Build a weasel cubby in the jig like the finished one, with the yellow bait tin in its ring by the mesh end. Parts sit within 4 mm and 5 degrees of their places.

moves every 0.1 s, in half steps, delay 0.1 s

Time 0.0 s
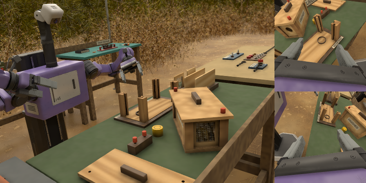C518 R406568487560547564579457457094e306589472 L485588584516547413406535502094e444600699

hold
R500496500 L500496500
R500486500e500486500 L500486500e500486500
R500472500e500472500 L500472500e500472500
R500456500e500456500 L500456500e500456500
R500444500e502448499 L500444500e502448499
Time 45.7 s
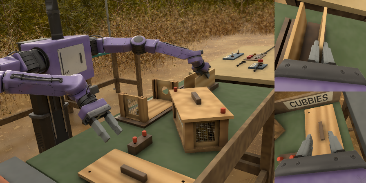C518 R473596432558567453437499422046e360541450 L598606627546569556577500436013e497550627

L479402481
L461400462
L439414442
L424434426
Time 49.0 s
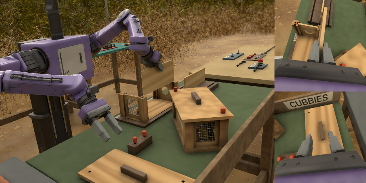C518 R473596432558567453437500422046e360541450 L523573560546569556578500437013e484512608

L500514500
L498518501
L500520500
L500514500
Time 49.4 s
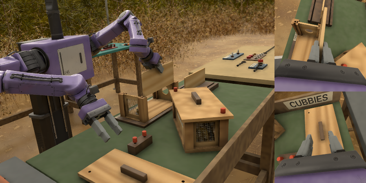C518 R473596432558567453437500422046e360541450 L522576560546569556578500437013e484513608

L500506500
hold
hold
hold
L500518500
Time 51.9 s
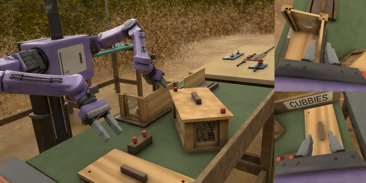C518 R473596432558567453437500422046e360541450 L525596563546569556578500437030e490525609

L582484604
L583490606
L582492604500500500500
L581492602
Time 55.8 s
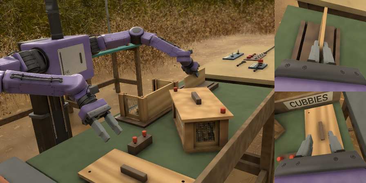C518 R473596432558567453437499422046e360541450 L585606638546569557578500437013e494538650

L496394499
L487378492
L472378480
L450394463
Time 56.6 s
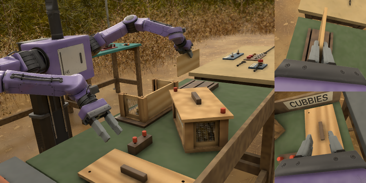C518 R473596432558567453437499422046e360541450 L573573630546569556577500437013e488520656

L396480424
L395490423
L393494423
L393496423
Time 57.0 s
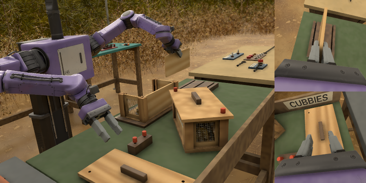C518 R473596432558567453437499422046e360541450 L553569615546568557578500437013e485513655

L393494423
L393496423
L393496423
L393498423
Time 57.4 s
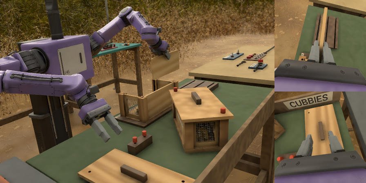C518 R473596432558567453437499422046e360541450 L534568602546568557578500437013e484508649

L395500423
L401502427
L406504431
L412508436
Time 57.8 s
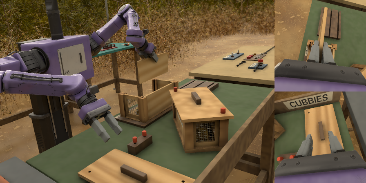C518 R473596432558567453437499422046e360541450 L516567589546568557578500437013e483504638

L418514442
L437520453
L456522468
L478518484
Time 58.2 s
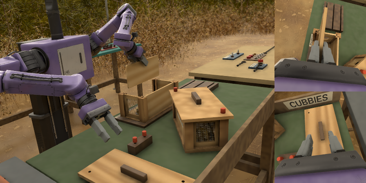C518 R473596432558567453437500422046e360541450 L504569580546568557578500437013e483504628

hold
L497502499
hold
hold
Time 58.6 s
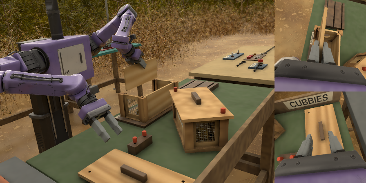C518 R473596432558567453437499422046e360541450 L501572578546569557578500437013e483505625

hold
hold
L492502507498500501500
L483506514
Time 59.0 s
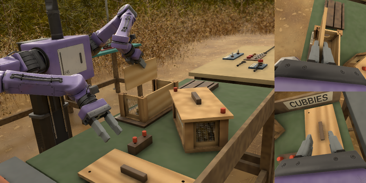C518 R473596432558567453437500422046e360541450 L501572577546569557578500437013e483505625

L478508518
L482508514
L488508508
L494508502
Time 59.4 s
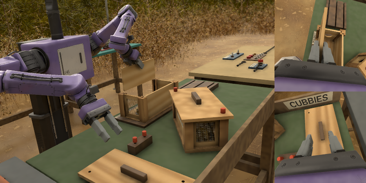C518 R473596432558567453437500422046e360541450 L498573580546569556578500437013e484505627

L498510501
L500514500
L500518500
L500520500
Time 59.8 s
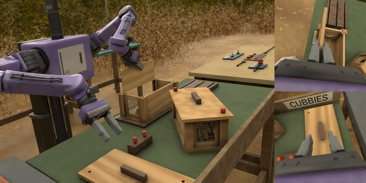C518 R473596432558567453437500422046e360541450 L497575580545569556578500437013e485506627

L500514500
hold
hold
hold
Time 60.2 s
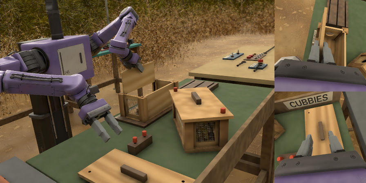C518 R473596432558567453437500422046e360541450 L498578580546569556578500437013e486508626

L498518501
L498540501
L500566500
L500580500
L500588500
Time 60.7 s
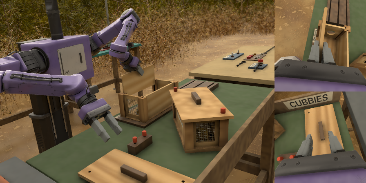C518 R473596432558567453437500422046e360541450 L497583580546569556578500437013e488512625

L498586501
L500572500
L500556500
L500540500
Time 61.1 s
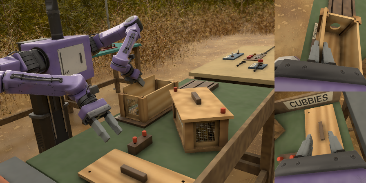C518 R473596432558567453437500422046e360541450 L497599580545569556578500437013e492522621

L498530501498500501517
L498516501
hold
hold
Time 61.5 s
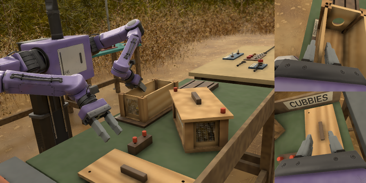C518 R473596432558567453437500422046e360541450 L497605580545569556578500437030e493526620

L500500500
hold
hold
hold
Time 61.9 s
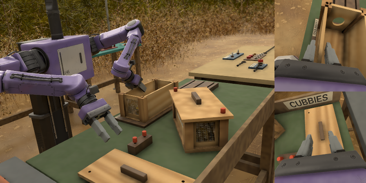C518 R473596432558567453437500422046e360541450 L497605580545570556578500437030e493526620

R508512493 L500478500
R518526486 L503454503500500500504
R532546475 L519432519
R540560468 L540428540502500499506
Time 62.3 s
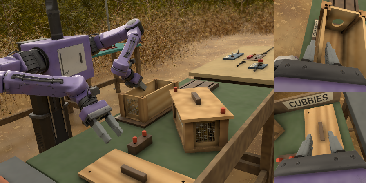C518 R474598431558567453437500422046e361541450 L497602580545570556578500437034e493524621

R543566465 L566442563
R542562467e556512499 L585460580503500497506
R534550474e546516500 L595474591
R524536484502498499500 L595480593503500497506
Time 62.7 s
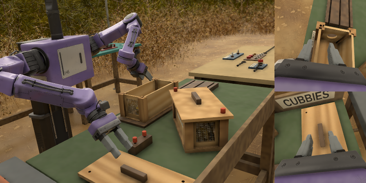C518 R482609425558567453437499422046e372541449 L507591590546569556578500437046e491517634

R512518492 L595482593
L595484593503500497506
L598484595
L598486595503500497505
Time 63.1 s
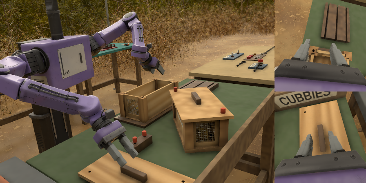C518 R485613423558567454438500422046e376543449 L524588606546568557578500437058e488516650

L598486595
L598486595503500497506
L598484595
L598484595503502497506
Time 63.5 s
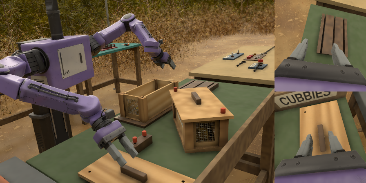C518 R485613423558567454438500422046e376543449 L542585623547567558578500437069e484518663

L598484595
L598486595503500497507
L600484594503500497500
L600486594503500497505
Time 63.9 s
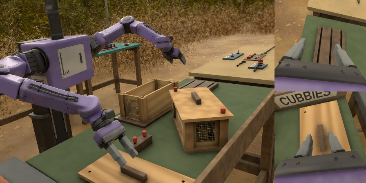C518 R485613423558567454438500422046e376543449 L559583640548566558578500437082e482522670

L599484592
L597486593503500497505
L594484589
L588486583503502497500
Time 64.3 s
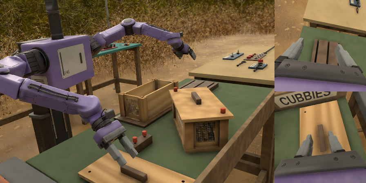C518 R485613423558567454438500422046e376543449 L576580656548565559578500437092e483525670

L572488565
L551492547
L527494525
hold
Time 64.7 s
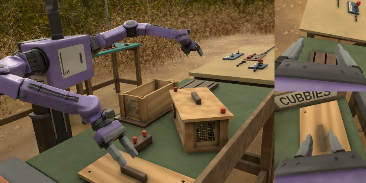C518 R485613423558567454438500422046e376543449 L590578669549564560577500437092e486528666

hold
hold
hold
R503512497
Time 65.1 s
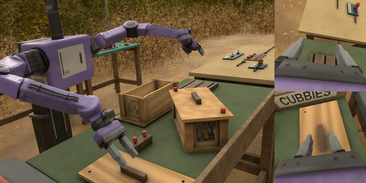C518 R485613423558567454438500422046e376543449 L591578670549563560577500436092e486529666

R508526493
R513542489498502501500
R515548487
R515540487
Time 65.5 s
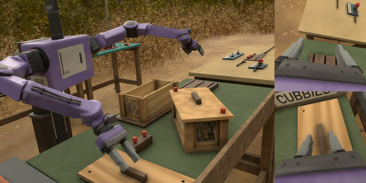C518 R486618421558567453437500422046e379544449 L591578670549563560577500436092e486529666

R513524487
R508508493
hold
hold
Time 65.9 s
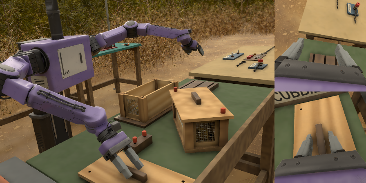C518 R488623420557567453437499422046e383546450 L591578670549563560577500436092e486529666

R500500500500500500460
R500500500500500500460
R500500500500500500474
hold
